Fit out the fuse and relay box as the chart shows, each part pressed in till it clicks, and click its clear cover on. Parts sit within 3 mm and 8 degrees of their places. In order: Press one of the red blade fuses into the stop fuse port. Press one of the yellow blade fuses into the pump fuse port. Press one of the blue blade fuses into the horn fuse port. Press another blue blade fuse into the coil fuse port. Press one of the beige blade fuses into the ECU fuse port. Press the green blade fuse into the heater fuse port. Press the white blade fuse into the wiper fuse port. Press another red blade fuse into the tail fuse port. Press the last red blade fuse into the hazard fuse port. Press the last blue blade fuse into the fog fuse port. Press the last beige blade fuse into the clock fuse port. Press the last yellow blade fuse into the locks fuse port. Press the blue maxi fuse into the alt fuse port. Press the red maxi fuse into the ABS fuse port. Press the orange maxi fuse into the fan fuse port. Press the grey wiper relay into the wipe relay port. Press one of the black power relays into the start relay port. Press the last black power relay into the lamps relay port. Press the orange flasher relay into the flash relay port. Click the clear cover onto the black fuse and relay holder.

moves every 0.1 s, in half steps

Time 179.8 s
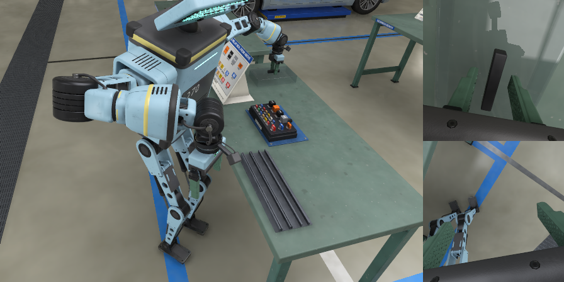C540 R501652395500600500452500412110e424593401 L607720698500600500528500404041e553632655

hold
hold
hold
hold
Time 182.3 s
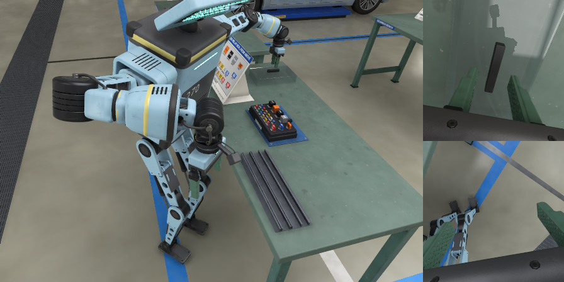C540 R501652395500600500452500412110e424593401 L607710700500600500525500403040e550628657

hold
L499520499
L499540499
L500544497
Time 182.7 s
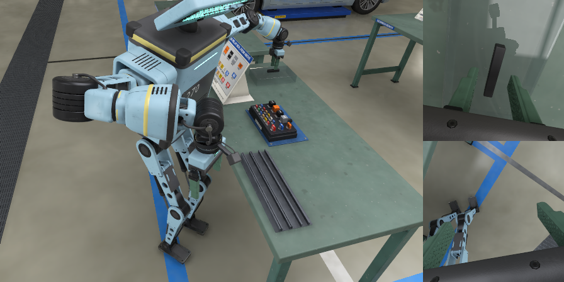C540 R501653395500600500452500412110e424593401 L607715700500600500525500403040e552630656

L501538499
L500526500
L500512500
hold
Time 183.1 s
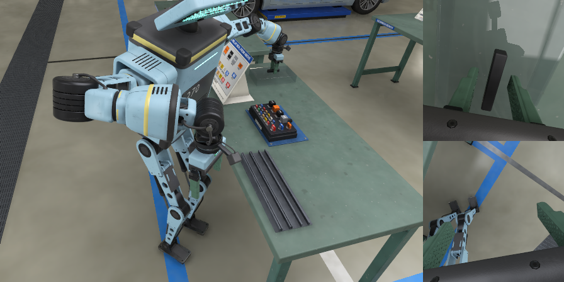C540 R501652395500600500452500412110e424593401 L607720700500600500525500403040e554634654

hold
L500500500500500500460
hold
hold
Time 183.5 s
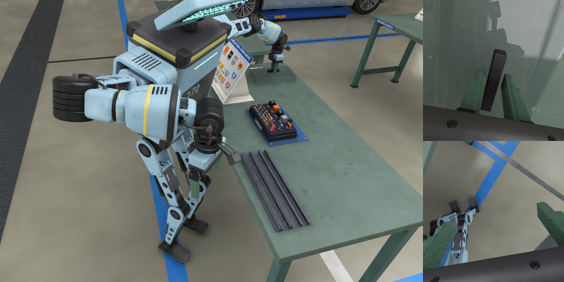C540 R501653395500600500452500412110e424593401 L607720700500600500525500403016e554634654

hold
hold
L500494500
L500484500
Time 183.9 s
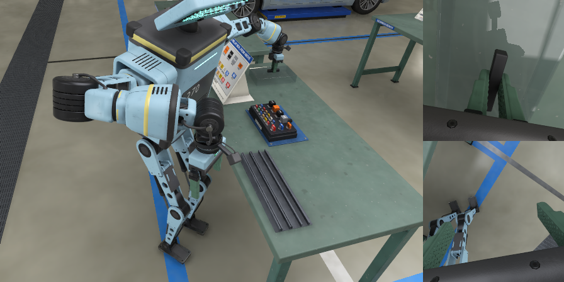C540 R501653395500600500452500412110e424593401 L607720700500600500525500403014e554633654

L500460500500502500500
L500440497500506500500
L502418487500518500500
L507408472499528501500
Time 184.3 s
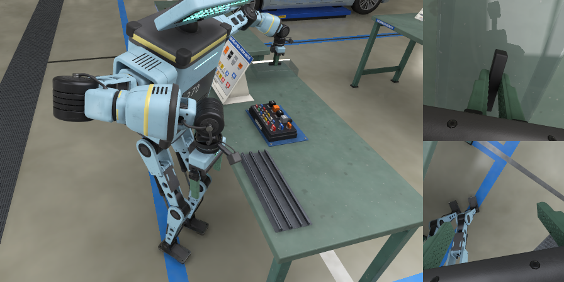C540 R501652395500600500452500412110e424593401 L608708698500600500518500402014e548626658

L512426445500532500500
L518456419499534499500
L517480400497534500500
L513494393499534501500e484494506
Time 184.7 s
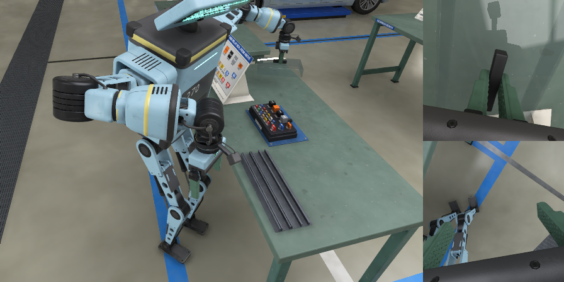C540 R501653395500600500452500412110e424593401 L610696682500600500492500400014e540619662

L506500388500534500500
L499500390499534499500
L492500393499534501500
L489500391499534501500
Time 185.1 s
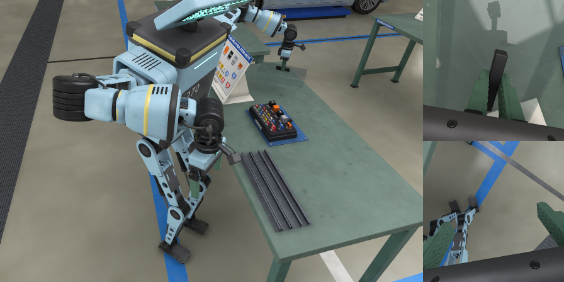C540 R501653395500600500452500412110e424592401 L610696655500600501463501407014e538617662

L485500392499534501500
L482500392499534501500
L478500393497534500500
L475500393497534500500
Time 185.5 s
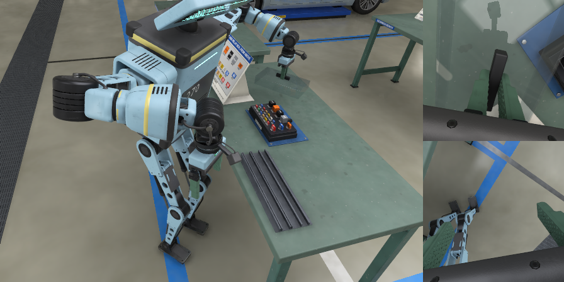C540 R501653395500600500452500412110e424592401 L606697631500600500440500420014e539617662

L471498394499534501500e520516492
L468498394500534500500e526520490
L468498397500534500500e527518489
L467498395499534501500
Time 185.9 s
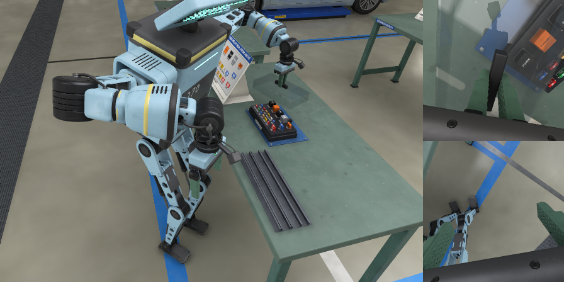C540 R501653395500600500452500412110e424593401 L598697608500600501421500438014e544621660

L465502396499534501500
L468494397499534499500
L464502398499534501500
L466504398499534501500
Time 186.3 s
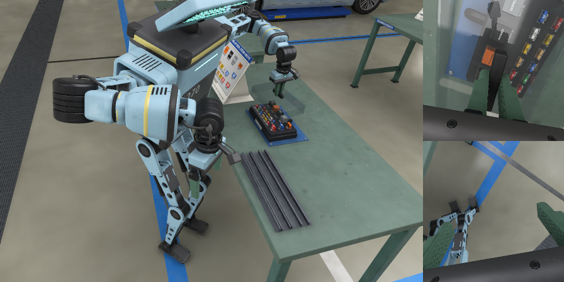C540 R501652395500600500452500412110e424594401 L591697585500600500408500461014e555627654

L470510411500528500500e556530457
L475520428500518500500e547530457
L488534460500510500500e528520474
L493546490e510518488
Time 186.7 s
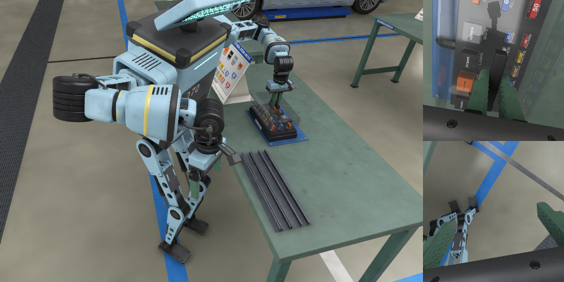C540 R501653395500600500452500412110e424592401 L586703573500600501404500473014e565634645

L500526500
hold
hold
hold
hold
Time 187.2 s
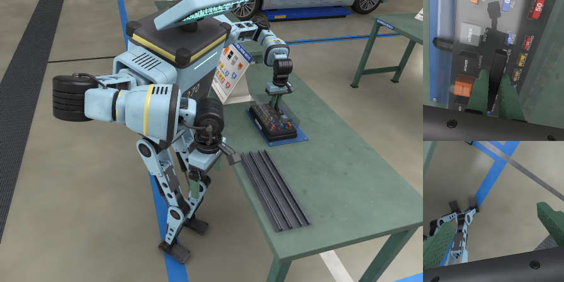C540 R501653395500600500452500412110e424592401 L586705573500600500404500473014e565635645

hold
L501498501
hold
L501498499
hold
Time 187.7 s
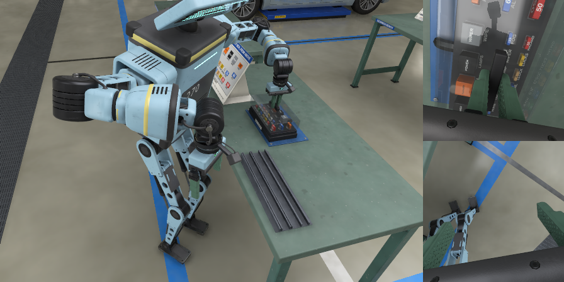C540 R501653395500600500452500412110e424592401 L587705573500600500404500473014e565635645

hold
L500508500
L503516500
L503518500
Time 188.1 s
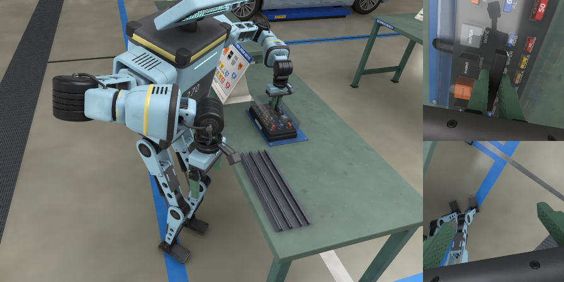C540 R501653395500600500452500412110e424592401 L587707573500600500404500473014e565636645

L500514500
L500512500
L500512500
L500512500
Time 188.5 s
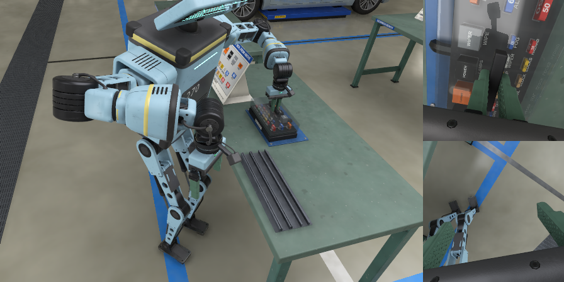C540 R501653395500600500452500412110e424592401 L587710573500600500404500473014e566637644

L500510500
hold
hold
hold
L500506500
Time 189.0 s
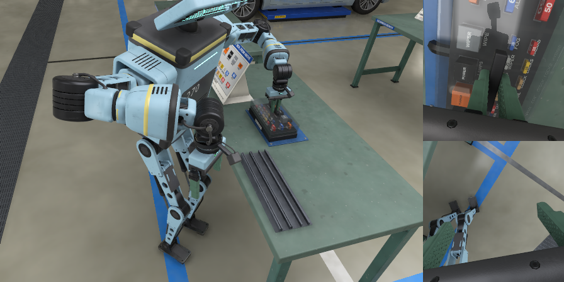C540 R501653395500600500452500412110e424592401 L587711573500600500404500473014e566637644

L500512500
L499514499
L500518500
L500512500
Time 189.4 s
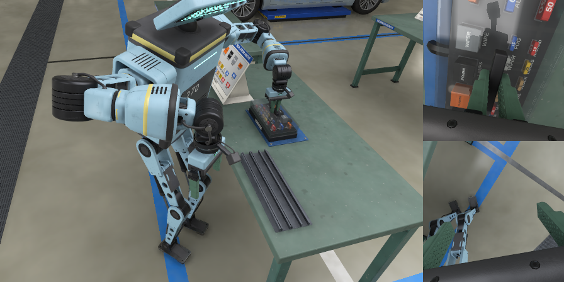C540 R501653395500600500452500412110e424592401 L587712573500600500404500473014e566638644

L500504500
L500498500
L500494500
L501492499
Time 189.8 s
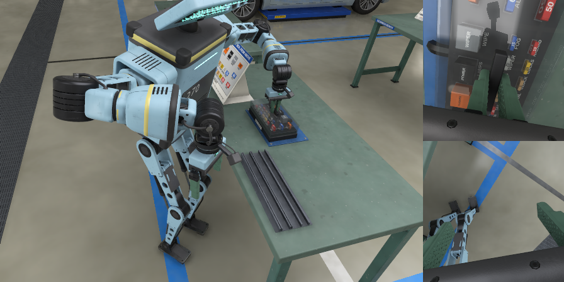C540 R501653395500600500452500412110e424592401 L587712573500600500404500473014e565638644

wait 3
L500494500
L500496500
hold
L501498499500500500527
hold
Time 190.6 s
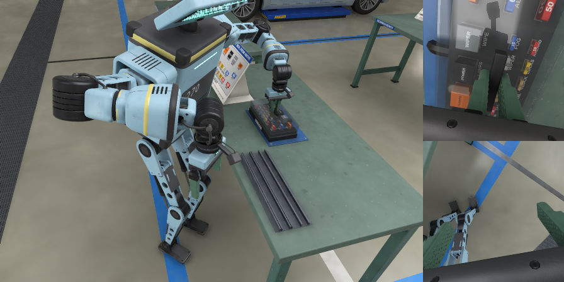C540 R501652395500600500452500412110e424592401 L587712573501600500404501473019e565638644

hold
hold
L497498500
L499478501
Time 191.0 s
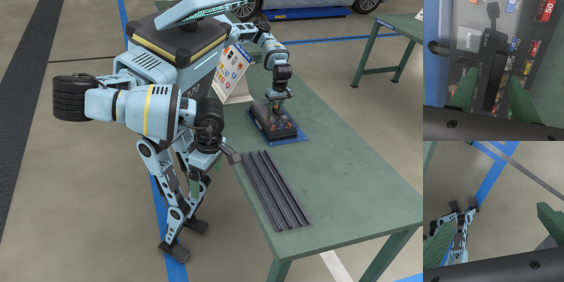C540 R501653395500600500452500412110e424592401 L587712573500600500404500473041e566638644

L499454501
L493432498
L486418494
L471418489
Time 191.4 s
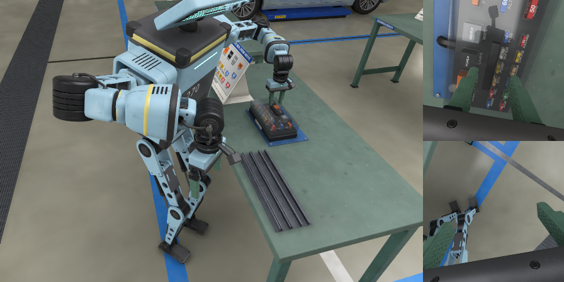C540 R501652395500600500452500412110e424592401 L585697572501600500404501473041e564634646

L461428487
L465446489
L475464490
L487482495
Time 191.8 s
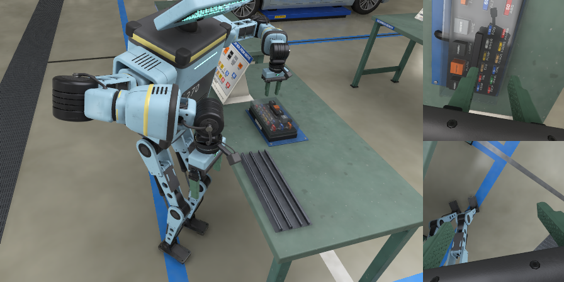C540 R501653395500600500452500412110e424592401 L578685570501600500404501473041e565631645

hold
L500500500
hold
hold
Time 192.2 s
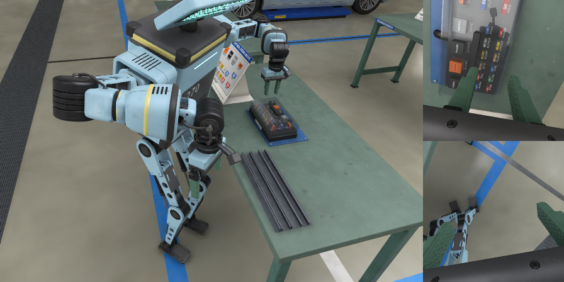C540 R501653395500600500452500412110e424592401 L578684570500600500404500473041e565631645

hold
hold
hold
hold
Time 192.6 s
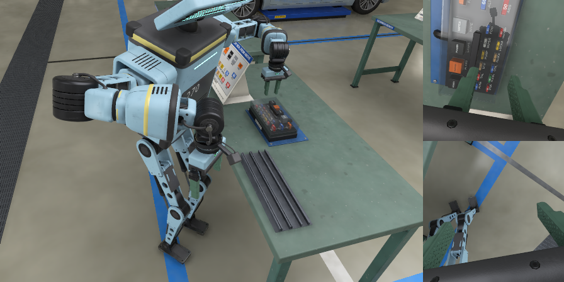C540 R501653395500600500452500412110e424592401 L578684569500600500404500473041e565631645

done
